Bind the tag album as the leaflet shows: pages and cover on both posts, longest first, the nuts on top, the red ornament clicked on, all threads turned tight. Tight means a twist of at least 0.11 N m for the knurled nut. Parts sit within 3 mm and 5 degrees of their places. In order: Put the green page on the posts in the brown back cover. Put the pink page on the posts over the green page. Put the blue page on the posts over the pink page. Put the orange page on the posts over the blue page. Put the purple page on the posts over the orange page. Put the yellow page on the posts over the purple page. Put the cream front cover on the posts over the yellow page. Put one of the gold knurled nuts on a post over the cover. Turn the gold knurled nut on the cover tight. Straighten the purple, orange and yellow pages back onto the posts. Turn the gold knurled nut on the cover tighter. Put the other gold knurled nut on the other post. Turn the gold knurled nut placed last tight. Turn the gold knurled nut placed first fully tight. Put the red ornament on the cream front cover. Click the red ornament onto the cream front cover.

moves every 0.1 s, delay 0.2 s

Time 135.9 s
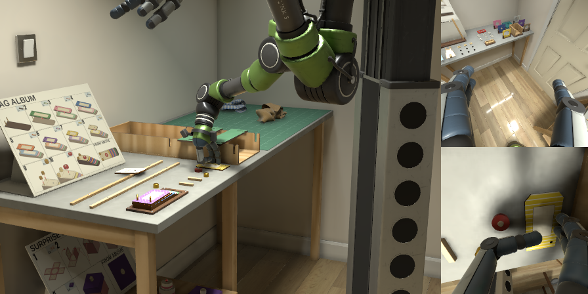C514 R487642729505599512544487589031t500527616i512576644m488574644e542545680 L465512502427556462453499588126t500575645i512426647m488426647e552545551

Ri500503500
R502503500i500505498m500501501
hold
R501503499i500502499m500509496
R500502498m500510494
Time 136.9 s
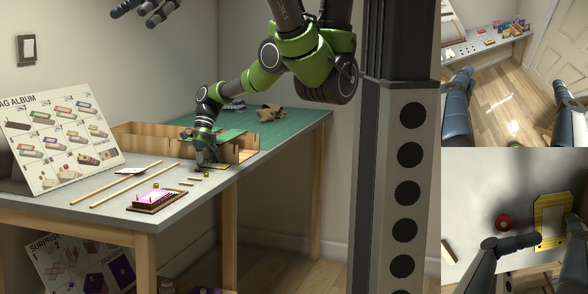C514 R486643727506599512543487589045t500527616i512587640m488591637e542545680 L465512502427556462453499588126t500575645i512426647m488426647e552545551

R493500484i500494503
R493499483i500491504m500496503
R493500483i500491505m500494504
R493500485i500491506m500493505
R494501487m500492505
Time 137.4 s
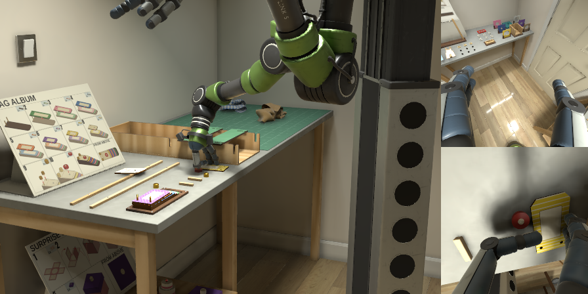C514 R483643721506599512543487589041t500527616i512584641m488586641e544545678 L465512502427556462453499588126t500575645i512426647m488426647e552545551

R496501489i500493505
R498501492i500494503m500492503
R500499496
R501496499
R501491500
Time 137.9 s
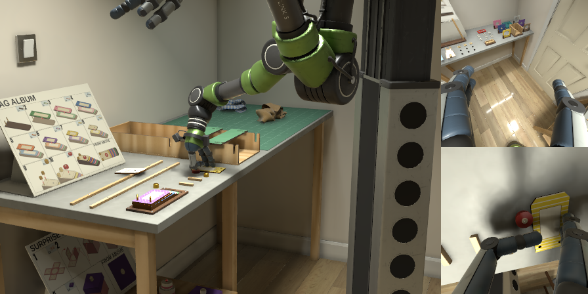C514 R481642717506599512543486589039t500527616i512583643m488583643e544545677 L465512502427557462453499588126t500575645i512426647m488426647e552545551

R501487501i500504497m500506497
R501488501i500507495m500509495
Ri500506497m500507497
Ri500502499m500502499
hold
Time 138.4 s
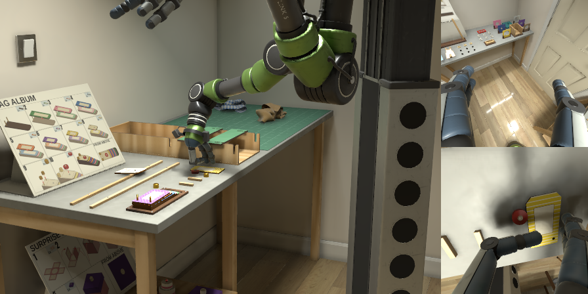C514 R481639717505599511543488589040t500527616i512584642m488585641e546546675 L465512502427556462453499588126t500575645i512426647m488426647e552545551

R501499500
Rm500499500
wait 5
R501492500t500491508i500486504m500487504
R501486501t500462521i500459501m500459501
R504483504498499501500t500437523
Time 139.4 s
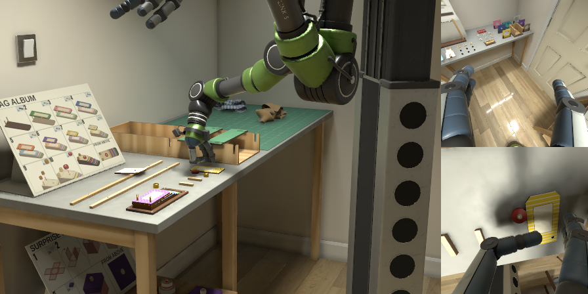C514 R481638717505599511543488589041t500527616i512584642m488584641e546546675 L465512502427556462453499588126t500575645i512426647m488426647e552545551

R508484508496497502500
R511488512494496502500i500487495m500487496
R513492514494495503500t500484500i500494497
R514495516493495503500i500496498
R514497515493495503500
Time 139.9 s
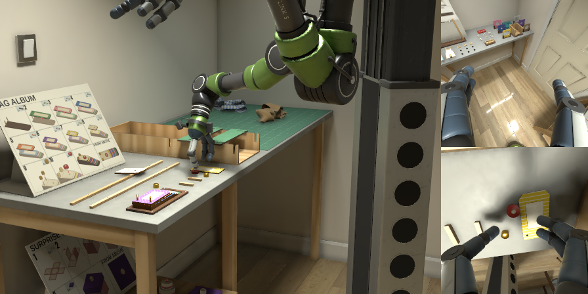C514 R483633719503600507541492591060t500465640i512542642m488542642e547546675 L465512502427556462453499588126t500575645i512426647m488426647e552545551

R511497511495496502500
Rt500499500
hold
hold
hold
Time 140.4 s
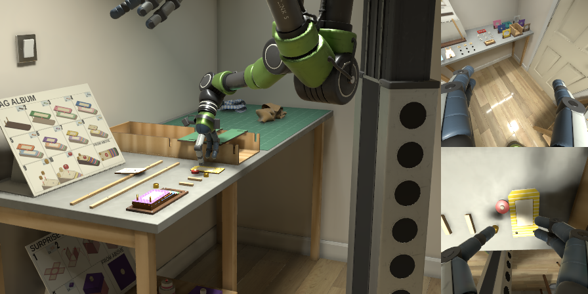C514 R487632724500600500536500593063t500460640i512540641m488540641e545546678 L465512502427556462453499588126t500575645i512426647m488426647e552545551

hold
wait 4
R501504503
R502509505
R503513507
R505516508
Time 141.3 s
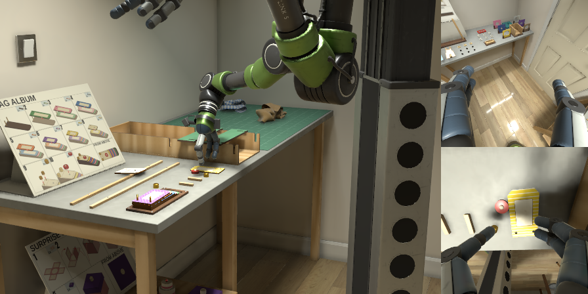C514 R487632724500600500536500593063t500460640i512540641m488540641e545545678 L465512502427556462453499588126t500575645i512426647m488426647e552545551

R505516509
R505515508
R504514506
R503511504
R502507503
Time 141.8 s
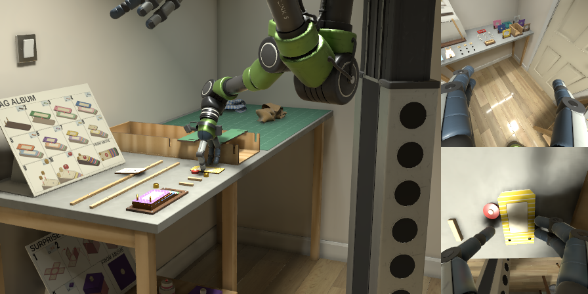C514 R489639727500600500536500593063t500460640i512540641m488540641e543545682 L465512502427556462453499588126t500575645i512426647m488426647e552545551

hold
hold
hold
hold
R501505500t500504494i500496494m500496494
R501508500t500512490i500488490m500488490
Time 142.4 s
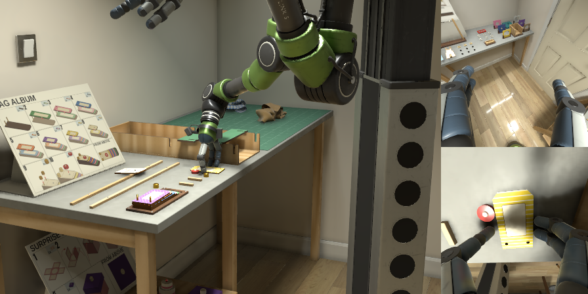C514 R489641728500600500536500593063t500459640i512539640m488539640e541545684 L465512502427556462453499588126t500575645i512426647m488426647e552545551

R501509500t500513491i500488491
R501506500t500512495i500489495m500490495
Rt500500501i500501501m500502501
Rt500501502i500500502m500501502
Rt500502499i500498499m500499499
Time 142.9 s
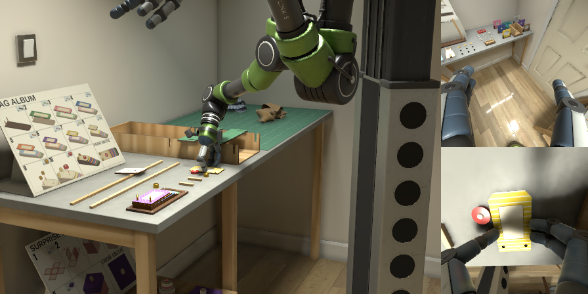C514 R489642728500600500536500593045t500469631i512530632m488530632e541544685 L465512502427556462453499588126t500575645i512426647m488426647e552545551

Rt500503498m500497498
Ri500497498
Rt500506497i500495498m500495498
Rt500505497i500496498m500496498
hold
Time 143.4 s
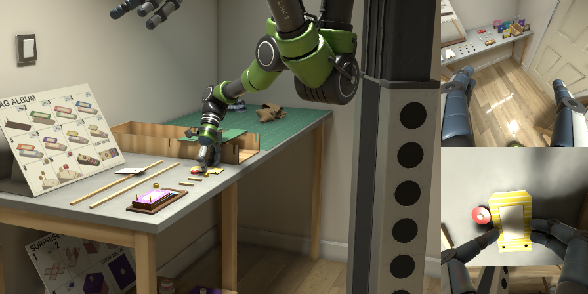C514 R489643728500600500536500593045t500469630i512531631m488531631e541544685 L465512502427557462453499588126t500575645i512426647m488426647e552545551

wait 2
R501499499t500507498i500494499m500495499
R501497499
R501493499t500508498m500494499
R500489499
R500486497t500509497i500492498m500493498
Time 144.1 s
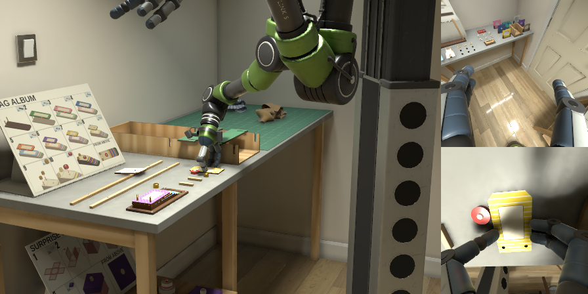C514 R489643728500600500536500593045t500469629i512531631m488531630e541544684 L465512502427556462453499588126t500575645i512426647m488426647e552545551

R499485495
R498483493t500510496i500491497m500491497
R496483491
R496485489t500512496i500490497
R496489488500499500500
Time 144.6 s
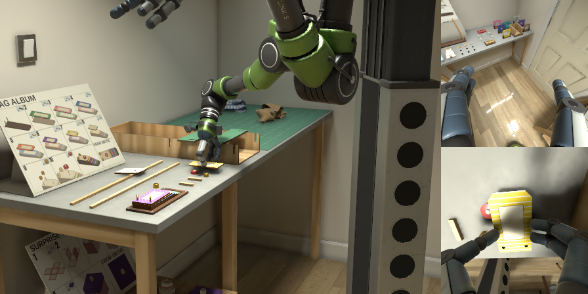C514 R489637726500600500536500593045t500469629i512531631m488531631e543545681 L465512502427556462453499588126t500575645i512426647m488426647e552545551

R496493486501491500500t500513495i500489496m500490497
R497497484502480500500
R497499479504466501500t500514494m500489496
R497501475504455501500
R496502472504447501500t500515494i500488496m500488496
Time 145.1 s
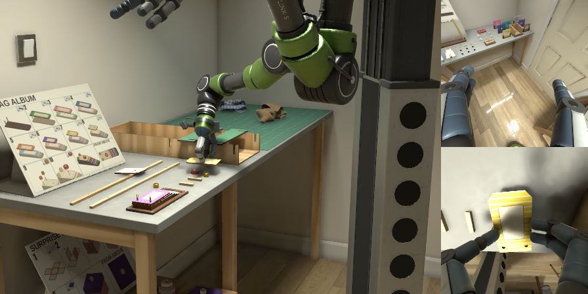C514 R487634721500600502524498597045t500469629i512531631m488531631e545545678 L465512502427556462453499588126t500575645i512426647m488426647e552545551

R495502471503443501500
R495502471502441501500
R495501470501441500500
R494500470501441499500
R494500470501441499500
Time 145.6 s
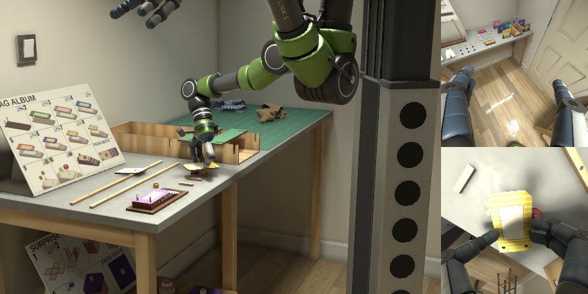C514 R484635710495600505452493588045t500469629i512531631m488531631e544546676 L465512502427556462453499588126t500575645i512426647m488426647e552545551

R492499470501441499500
R492498470501441499500
R490497471501441499500
R489496471501441500500
R488496471501441500500
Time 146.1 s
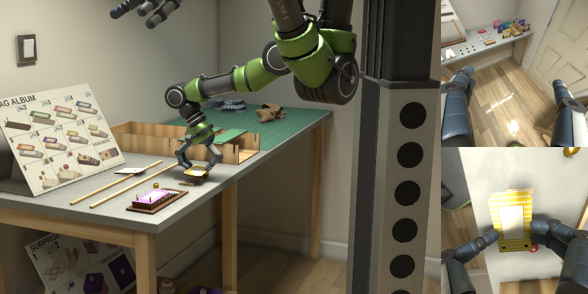C514 R481634698493600502403493525045t500469629i512531631m488531631e543546674 L465512502427556462453499588126t500575645i512426647m488426647e552545551

R487495471501441500500
R486494470500441500500
R485493470500441500500
R484493469500441500500
R483493469500441500500
